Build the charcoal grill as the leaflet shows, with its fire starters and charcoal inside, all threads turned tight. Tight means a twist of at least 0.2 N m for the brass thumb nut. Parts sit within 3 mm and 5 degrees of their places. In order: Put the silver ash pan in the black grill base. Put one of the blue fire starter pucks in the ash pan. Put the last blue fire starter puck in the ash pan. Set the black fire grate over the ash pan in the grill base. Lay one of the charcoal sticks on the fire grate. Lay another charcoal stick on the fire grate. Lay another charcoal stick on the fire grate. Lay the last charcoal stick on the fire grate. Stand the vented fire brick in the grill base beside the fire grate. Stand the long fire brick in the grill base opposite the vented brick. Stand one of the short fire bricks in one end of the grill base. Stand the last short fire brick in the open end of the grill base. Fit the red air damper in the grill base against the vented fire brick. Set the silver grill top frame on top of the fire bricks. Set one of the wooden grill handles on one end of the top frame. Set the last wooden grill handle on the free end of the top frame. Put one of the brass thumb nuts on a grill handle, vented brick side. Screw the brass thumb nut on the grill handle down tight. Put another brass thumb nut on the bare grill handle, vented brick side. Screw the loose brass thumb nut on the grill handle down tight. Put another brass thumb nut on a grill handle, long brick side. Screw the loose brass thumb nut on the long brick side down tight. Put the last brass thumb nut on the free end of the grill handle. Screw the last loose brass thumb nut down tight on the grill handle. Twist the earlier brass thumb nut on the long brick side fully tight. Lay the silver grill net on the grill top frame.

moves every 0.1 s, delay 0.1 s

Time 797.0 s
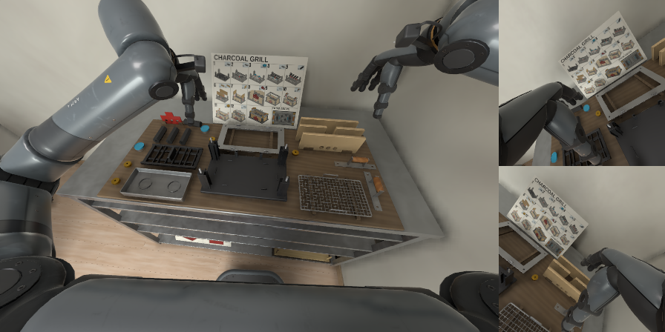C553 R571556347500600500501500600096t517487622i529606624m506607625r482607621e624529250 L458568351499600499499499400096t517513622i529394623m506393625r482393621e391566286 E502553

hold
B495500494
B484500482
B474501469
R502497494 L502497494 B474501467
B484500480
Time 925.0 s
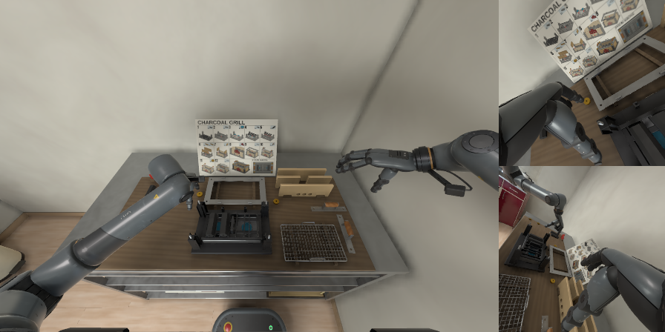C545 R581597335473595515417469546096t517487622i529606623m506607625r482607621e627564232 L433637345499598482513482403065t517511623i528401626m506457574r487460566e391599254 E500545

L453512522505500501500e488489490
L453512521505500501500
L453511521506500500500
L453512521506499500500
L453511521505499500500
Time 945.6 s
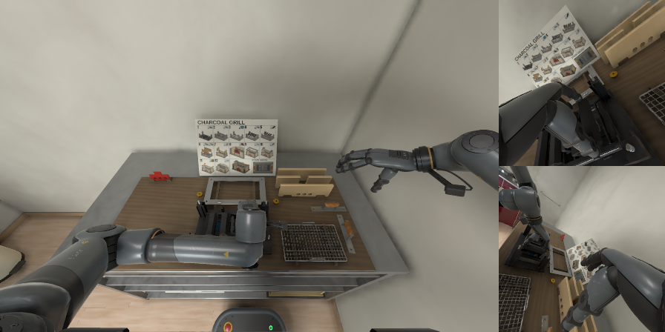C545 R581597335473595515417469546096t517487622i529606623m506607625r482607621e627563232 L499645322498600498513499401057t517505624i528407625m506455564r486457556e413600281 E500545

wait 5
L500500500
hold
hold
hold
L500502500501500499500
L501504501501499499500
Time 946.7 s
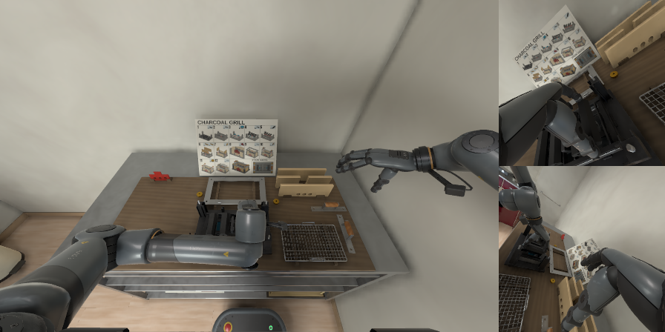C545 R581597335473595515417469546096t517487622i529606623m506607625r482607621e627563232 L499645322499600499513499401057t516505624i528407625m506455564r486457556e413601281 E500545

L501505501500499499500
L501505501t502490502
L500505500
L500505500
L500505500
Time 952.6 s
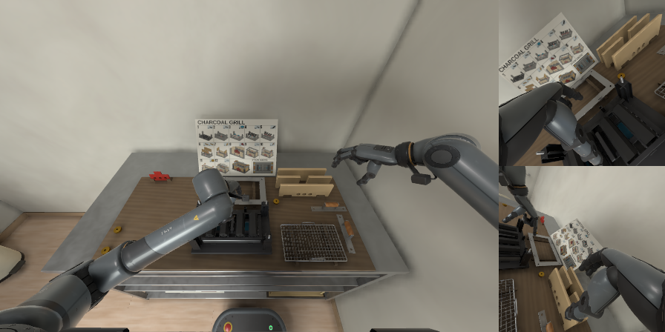C545 R576601345484598513439480577067t517504624i527587625m506588625r487540567e625573237 L477632334504599486482487402071t517513622i529394624m506457575r487460567e404607262 E500545

R487534524496517498500t500511500i499488500m500488500 L455485510502516495500
R487534524496517497500t500510500i499488500m500488500 L455485506504516494500
R487534524496517497500t500509500i499489500m500488500 L454486503504517494500
R488534524497517497500t500509500i499495500m500495500 L453486501504517494500
R487535524497517497500t500509500i500496500m500495500 L452485499505516495500
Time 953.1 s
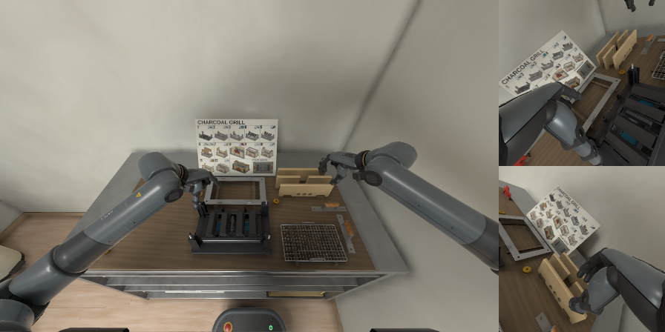C545 R570619358492599508465490593035t517519624i526570625m506571625r487540567e621580250 L453624337510599489452496412071t517513622i529394624m506457575r487460567e387596249 E500545

R487535524496517497500t500507499i500494499m500495499r500501499 L450484496507515495500
R487534524496517497500t500501500i500498500m500498500 L449484494508514496500
R487533523496517497500t500504499i500498500m500499500 L448484492508513496500e492490472
R490529517497514498500t500501500i500502500m500501500r500500501 L448483491508512496500e496495475
R494523510498510498500 L448483491507512497500e499499482
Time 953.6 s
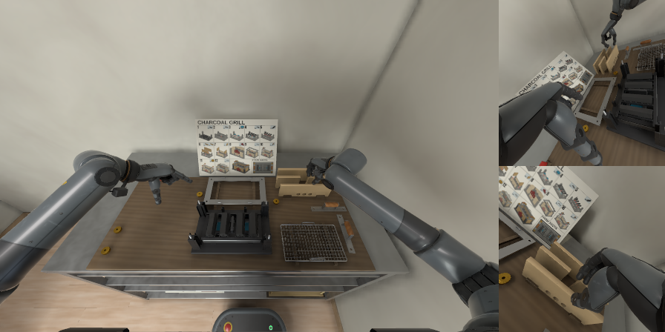C545 R564636369498600502493498600025t517526623i525567625m506568624r487541566e608595263 L426615334517599501432512428071t517513622i529394624m506457575r487460567e380588233 E500545

R497514503499505499500 L448483490507513497500e500500489
L449485490508514497500
L452493490508514496500
R500500500 L458503492508514496500
L472515496507512497500
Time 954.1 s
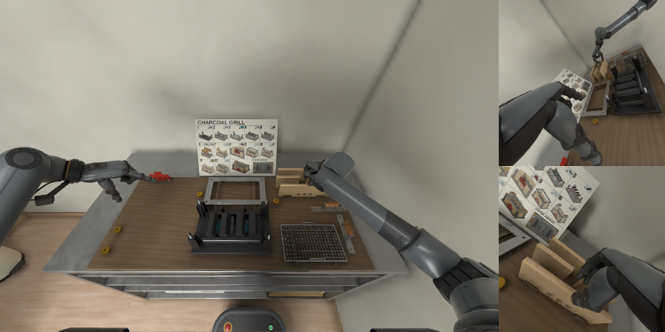C545 R563640370499600501498499600026t517526624i525568624m506568624r487540567e606597265 L400609329525596512418527450071t517513622i529394624m506457575r487460567e381590230 E500545

L487522498505509498500
L497516499502505499500
L500506499
hold
L500500500
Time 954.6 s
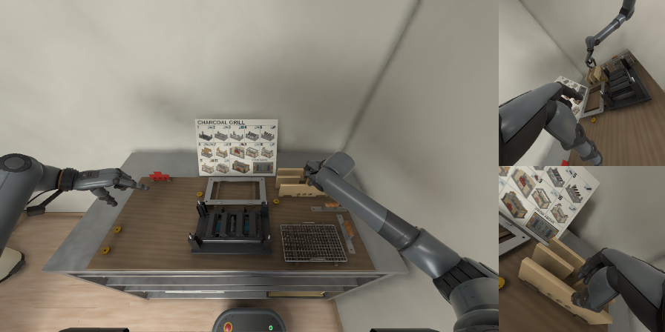C545 R563640370499600501498499600026t517526624i525568624m506568624r487540567e606597265 L397615328528595514415531458071t517513622i529394624m506457575r487460567e382592231 E500545

hold
hold
hold
hold
L504487500497496501500
L510476502495492502500t500498501i500502501
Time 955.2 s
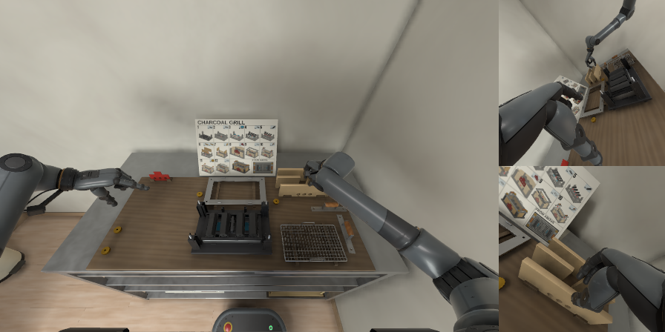C545 R563640370499600501498499600026t517526624i525568624m506568624r487540567e606597265 L397615328528595513415531457071t517513622i529394624m506457575r487460567e382592231 E500545

L524480504493489504500
L538492506491487504500
L547504508491487504500
L550511509492487504500
L552513510493487503500
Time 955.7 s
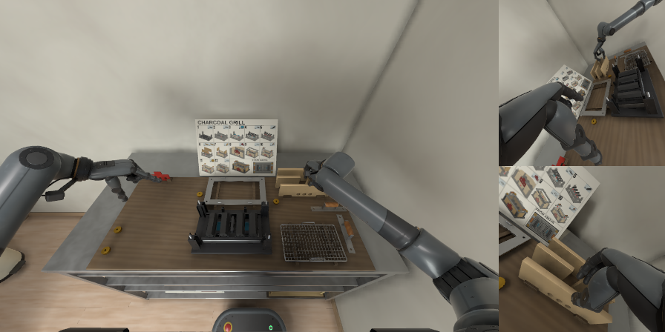C545 R563640370499600501498499600026t517526624i525568624m506568624r487540567e606597265 L414610331519598504425517436068t517511622i529397625m506457575r487460567e380588231 E500545

L552513510493488503500
L552514509492488503500
L552514508492487504500
L551514506493487504500
L550513504494486504500
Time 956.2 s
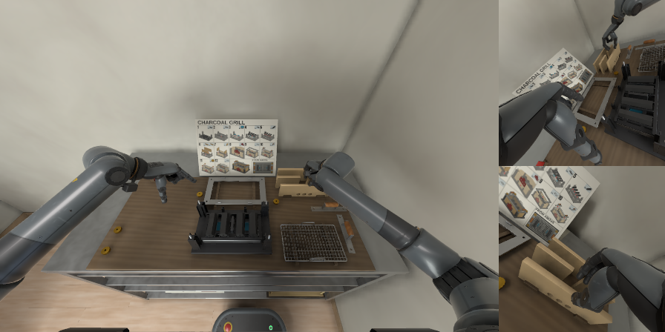C545 R563640370499600501498499600026t517526624i525568624m506568624r487540567e606597265 L443619337512599492443500417068t517511622i529397625m506457575r487460567e381588244 E500545

L548513502495485504500
L546512500496484505500
L545512498496483506500
L545511496496483506500
L544511492497483505500
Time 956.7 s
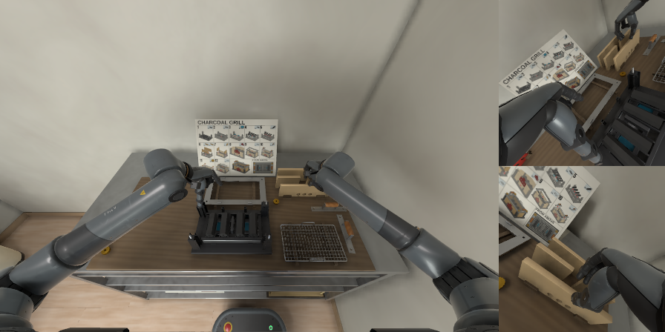C545 R563640370499600501498499600026t517526624i525568624m506568624r487540567e606597265 L466625337506599486468489406068t517511622i529397625m506457575r487460567e393598262 E500545

L544512488499484505500
L544512482502485504500
L544513477505485503500
L543515473507485503500
L540517473508486503500
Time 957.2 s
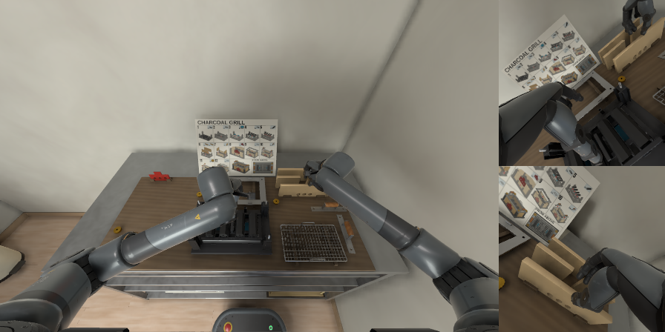C545 R563640370499600501498499600026t517526624i525568624m506568624r487540567e606597265 L491632327502600491501491400068t517511622i529397625m506457575r487460567e412609269 E500545

L527520482506488503500
L513522491504491502500e514507498
L504515497502495501500
L500505499501499500500
L499500500
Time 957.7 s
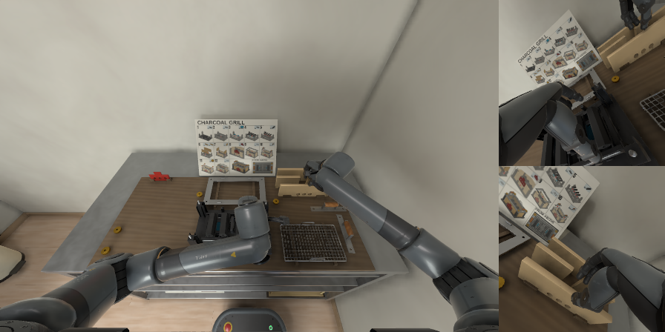C545 R563640370499600501498499600026t517526624i525568624m506568624r487540567e606597265 L499640322499600498515498401068t517511622i529397625m506457575r487460567e420613269 E500545

hold
hold
hold
hold
hold
L499508500500499500500
